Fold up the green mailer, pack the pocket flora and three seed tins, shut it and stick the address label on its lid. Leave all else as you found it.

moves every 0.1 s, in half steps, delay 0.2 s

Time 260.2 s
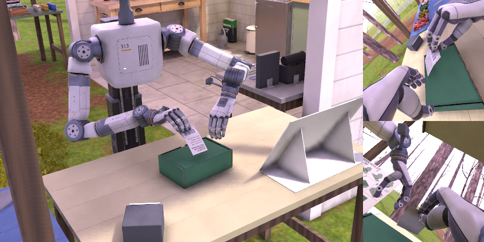C524 R493677632566550444538413468000t515541624i521552625m504553625r488549621l473550609e374697685 L522683636500600501555499584056t515488625i521418625m504418625r488417622l473415609e555650733

R486552516503500505500 L440512445503508497500
R486548518506500507500 L454508458501506498500
R490542515506500507500 L477506477501504498500e485492473
R493540512506500507500 L491504490
R496526507503500505500 L486516493
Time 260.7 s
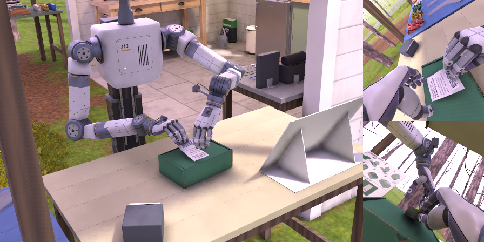C524 R490691635564554446541416465000t515541624i521552625m504553625r488549621l473550609e372699696 L508686623503600505560495580056t515488625i521418625m504418625r488417622l473415609e545650717

Rt502507498m500497498 L473532491
L472538489
R499500498 L477536490
L488534495
L493532498
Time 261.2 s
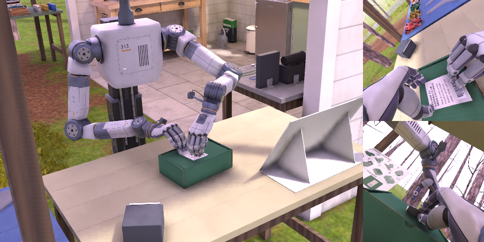C524 R489695637563557447543418463000t515541624i521552625m504553625r488549621l473550609e371700697 L504692620503600505561494579056t515488625i521418625m504418625r488417622l473415609e542652713

L498530501
L498526501
L501524502
Rt501509497l500499500
Li500498501m500496502
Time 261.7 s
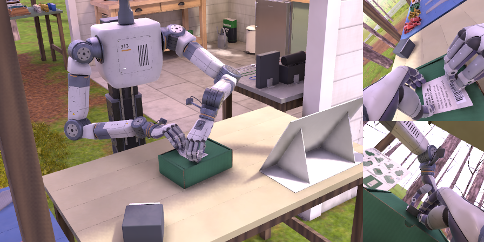C524 R489695637562557447543418463000t515540624i521552625m504552624r488549621l473550609e371700697 L502697619502600503561496579054t515488625i521420625m504420624r488417622l473415609e540654713

Li500497501
Rt501507498i500496499m500499500 Lm500495502
Rt500502499i500498499 Li500496500m500494502
Rt500499500i500501500m500501500r500501500l500502500
Rt500497500i500503500m500503500r500504500l500504500 Li500495500m500493502
Rt501496500i500506500m500506500r500506500l500505500
Rt501488499i500512500m500513500r500513501l499515500 Lm500493502
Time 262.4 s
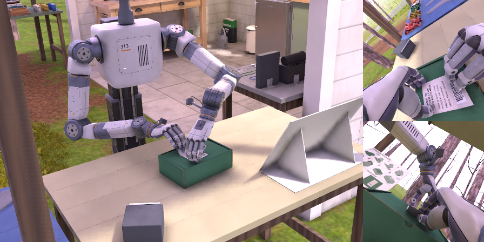C524 R489695637563557447543418463000t514539624i521552625m504552625r488549621l473550609e371700697 L502697619502600502561497579054t515488625i521420625m504420624r488417622l473415609e540655714

Rt502488499r500510500 Li500495500m500493502
Rt502489499m500507501r500509500l500509500 Lm500492503
Rm500503501r500506500l500506500
Rt501492501i500501501
Rt501492501i500501500 Lm500491503
